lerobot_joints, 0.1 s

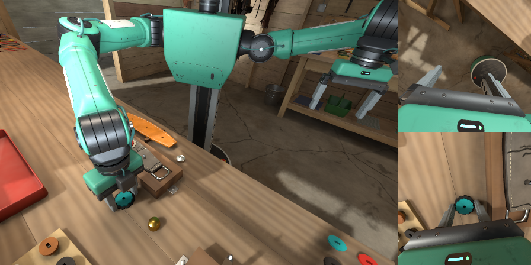R joints 94 6 -109 56 -76 77 -20, 727 -12 13, -1 0 -100, -93 38 1, 49. L joints 6 106 8 118 110 -94 29, 414 474 216, 0 0 -100, 0 -100 0, 110. Torso joints 570. Base. Camera 938 207 430, -78 -16 -60, -27 96 8
{"right_j1.pos": 94.0, "right_j2.pos": 5.6, "right_j3.pos": -108.8, "right_j4.pos": 56.0, "right_j5.pos": -76.0, "right_j6.pos": 77.3, "right_j7.pos": -19.5, "right_grip.pos": 44, "left_j1.pos": 5.7, "left_j2.pos": 105.8, "left_j3.pos": 7.8, "left_j4.pos": 117.9, "left_j5.pos": 110.2, "left_j6.pos": -94.2, "left_j7.pos": 28.9, "left_grip.pos": 100, "t1.pos": 569.7, "forward.pos": 0.0, "left.pos": 0.0, "turn_left.pos": 0.0}

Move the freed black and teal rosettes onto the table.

{"right_j1.pos": 94.1, "right_j2.pos": 5.7, "right_j3.pos": -109.0, "right_j4.pos": 56.6, "right_j5.pos": -76.4, "right_j6.pos": 76.9, "right_j7.pos": -19.1, "right_grip.pos": 57, "left_j1.pos": 5.6, "left_j2.pos": 105.8, "left_j3.pos": 7.8, "left_j4.pos": 117.9, "left_j5.pos": 110.2, "left_j6.pos": -94.1, "left_j7.pos": 28.9, "left_grip.pos": 100, "t1.pos": 569.6, "forward.pos": 0.2, "left.pos": 0.1, "turn_left.pos": 0.0}
